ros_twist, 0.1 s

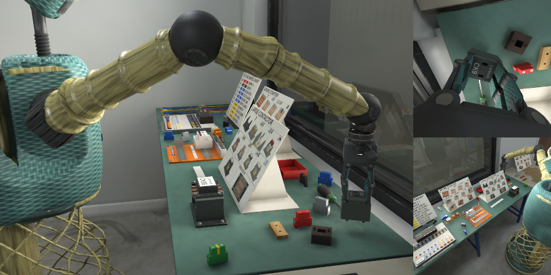R 835 -567 119, 0 1 -100, -82 57 0, 44. Base. Camera 147 -1382 565, 29 92 -27, 95 -31 -3

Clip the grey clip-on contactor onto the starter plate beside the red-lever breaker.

twist: {linear: {x: -0.175, y: 0.061, z: 0.139}, angular: {x: -0.03, y: 0.01, z: 0.17}}
gripper: {position: 0.032}
cmd_vel: {linear: {x: 0.000, y: 0.000}, angular: {z: 0.00}}
